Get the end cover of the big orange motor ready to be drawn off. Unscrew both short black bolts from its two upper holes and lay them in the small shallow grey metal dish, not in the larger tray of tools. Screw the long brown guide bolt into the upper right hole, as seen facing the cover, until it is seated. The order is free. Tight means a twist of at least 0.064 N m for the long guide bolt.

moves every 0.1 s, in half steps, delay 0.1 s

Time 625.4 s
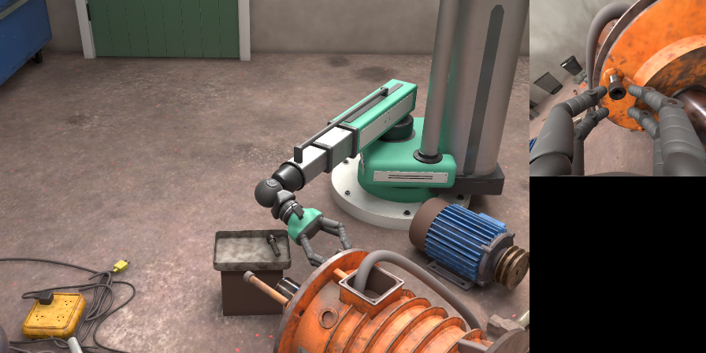C531 R538729539566526430430554454029t518478646i518522647m482522646r482478647e513713603

R508488503564526422500
R506488501564524422500
R504488500564522422500
R502486498564520420500
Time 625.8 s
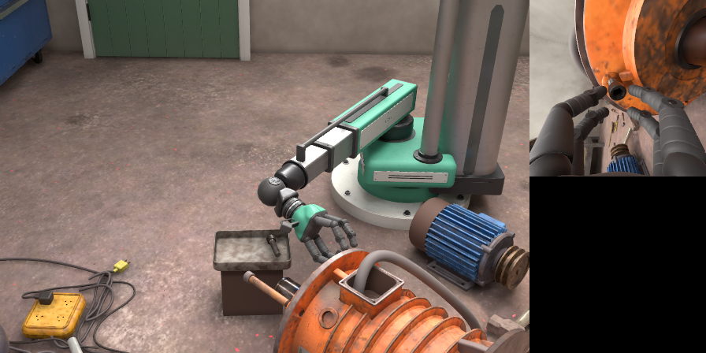C531 R540726540566522429471596503029t518478646i518522647m482522646r482478647e514713604

R500486496564518420500
R497486494566518422500
R493486493566516422500
R491490491568516424500
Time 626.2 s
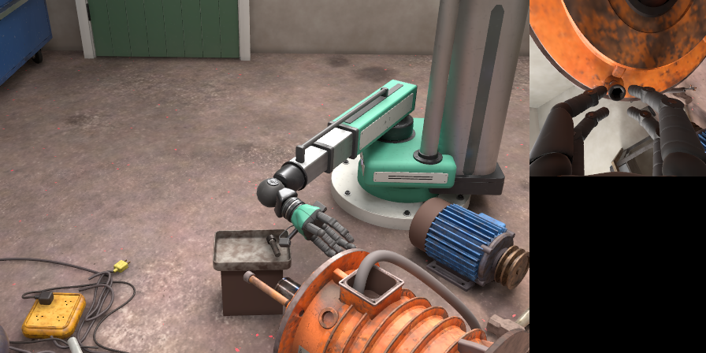C531 R540723539568516428532582548029t518478647i518522647m482522646r482478647e513713604

R491492489564514428500t500504500i500496500m500497500r500504500
R495494492540508457500t500505500i500495500m500496500r500505500
R498498498513502487500t500505500i500495500r500505500
Rt500505500i500495500m500496500r500505500
